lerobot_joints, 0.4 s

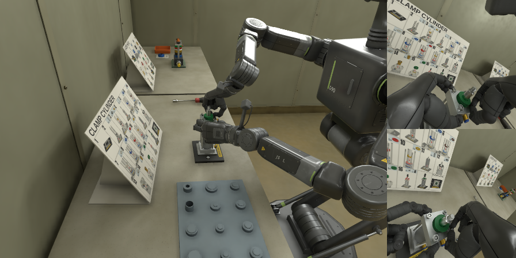R joints 106 12 -107 90 73 -97 125, 522 -56 148, 0 0 -100, 67 -75 0, 0, tips 17 37 105, 19 57 106, 7 44 69, -10 41 61, -21 40 55. L joints 62 40 -74 99 50 -15 95, 543 -9 146, 0 -94 -34, -100 0 0, 52, tips 15 -14 124, 23 -81 125, 6 -81 125, -10 -43 56, -22 -42 51. Torso joints 271. Base. Camera 682 778 614, -9 -85 -53, -100 9 2
{"right_j1.pos": 106.4, "right_j2.pos": 11.5, "right_j3.pos": -106.8, "right_j4.pos": 89.9, "right_j5.pos": 72.8, "right_j6.pos": -97.3, "right_j7.pos": 125.1, "right_grip.pos": 0, "right_thumb_x.pos": 17.4, "right_thumb_y.pos": 36.9, "right_thumb_z.pos": 105.4, "right_index_x.pos": 18.6, "right_index_y.pos": 57.4, "right_index_z.pos": 106.1, "right_middle_x.pos": 6.6, "right_middle_y.pos": 43.8, "right_middle_z.pos": 68.5, "right_ring_x.pos": -9.6, "right_ring_y.pos": 40.6, "right_ring_z.pos": 60.6, "right_little_x.pos": -21.1, "right_little_y.pos": 39.6, "right_little_z.pos": 55.4, "left_j1.pos": 62.3, "left_j2.pos": 40.2, "left_j3.pos": -74.0, "left_j4.pos": 99.3, "left_j5.pos": 49.7, "left_j6.pos": -15.4, "left_j7.pos": 95.0, "left_grip.pos": 54, "left_thumb_x.pos": 14.9, "left_thumb_y.pos": -13.8, "left_thumb_z.pos": 124.3, "left_index_x.pos": 23.4, "left_index_y.pos": -80.5, "left_index_z.pos": 125.3, "left_middle_x.pos": 5.8, "left_middle_y.pos": -80.7, "left_middle_z.pos": 125.5, "left_ring_x.pos": -10.0, "left_ring_y.pos": -42.6, "left_ring_z.pos": 55.9, "left_little_x.pos": -21.8, "left_little_y.pos": -41.8, "left_little_z.pos": 50.8, "t1.pos": 271.3, "forward.pos": 0.0, "left.pos": 0.0, "turn_left.pos": 0.0}

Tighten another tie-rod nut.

{"right_j1.pos": 104.6, "right_j2.pos": 6.0, "right_j3.pos": -106.3, "right_j4.pos": 79.6, "right_j5.pos": 79.5, "right_j6.pos": -105.5, "right_j7.pos": 137.7, "right_grip.pos": 0, "right_thumb_x.pos": 17.3, "right_thumb_y.pos": 36.0, "right_thumb_z.pos": 105.4, "right_index_x.pos": 18.6, "right_index_y.pos": 58.7, "right_index_z.pos": 106.3, "right_middle_x.pos": 6.6, "right_middle_y.pos": 43.6, "right_middle_z.pos": 69.7, "right_ring_x.pos": -9.5, "right_ring_y.pos": 40.5, "right_ring_z.pos": 61.8, "right_little_x.pos": -21.2, "right_little_y.pos": 39.6, "right_little_z.pos": 55.7, "left_j1.pos": 62.2, "left_j2.pos": 40.1, "left_j3.pos": -74.0, "left_j4.pos": 99.3, "left_j5.pos": 49.7, "left_j6.pos": -15.3, "left_j7.pos": 94.9, "left_grip.pos": 38, "left_thumb_x.pos": 17.4, "left_thumb_y.pos": -50.7, "left_thumb_z.pos": 114.3, "left_index_x.pos": 21.8, "left_index_y.pos": -60.8, "left_index_z.pos": 121.5, "left_middle_x.pos": 5.3, "left_middle_y.pos": -63.3, "left_middle_z.pos": 121.3, "left_ring_x.pos": -10.5, "left_ring_y.pos": -42.1, "left_ring_z.pos": 56.5, "left_little_x.pos": -21.1, "left_little_y.pos": -41.0, "left_little_z.pos": 51.4, "t1.pos": 272.0, "forward.pos": 0.2, "left.pos": -0.1, "turn_left.pos": 0.0}
